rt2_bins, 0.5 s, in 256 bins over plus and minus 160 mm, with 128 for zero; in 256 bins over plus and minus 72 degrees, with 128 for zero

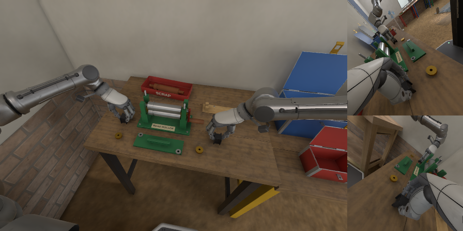R 534 -112 34, -1 0 -100, 0 100 0, 24, tips 15 30 134, 26 70 135, 7 70 135, -11 44 62. L 571 326 33, 0 0 -100, 3 100 0, 24, tips 15 -30 134, 25 -70 136, 7 -70 135, -11 -70 131. Base. Head 9 47. Camera 134 14 577, 66 11 -74, 16 -99 0

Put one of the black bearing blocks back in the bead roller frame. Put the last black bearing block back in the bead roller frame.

0 128 129 150 128 128 128 232 128 128 128 128 128 128 128 128 128 128 129 127 128 128 149 128 128 128 232 128 128 128 128 128 128 128 128 128 128 128 128 128 128 128 128 128
